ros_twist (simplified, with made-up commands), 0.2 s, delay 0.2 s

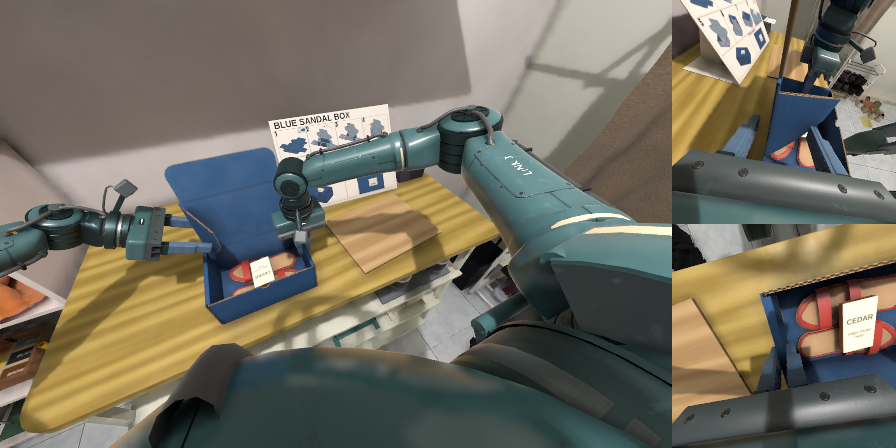R 467 -112 80, 1 0 -100, 0 100 0, 9. L 526 89 158, -1 -86 -50, -100 0 3, 66. Base. Head -25 45. Camera 103 -35 527, 64 -30 -71, -42 -91 0

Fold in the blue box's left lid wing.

right_twist: {linear: {x: 0.000, y: 0.000, z: 0.000}, angular: {x: 0.00, y: 0.00, z: 0.00}}
right_gripper: {position: 0.000}
left_twist: {linear: {x: 0.013, y: 0.002, z: -0.002}, angular: {x: 0.01, y: 0.02, z: 0.03}}
left_gripper: {position: 0.013}
cmd_vel: {linear: {x: 0.000, y: 0.000}, angular: {z: 0.00}}
head: {pan: 0.00, tilt: 0.00}
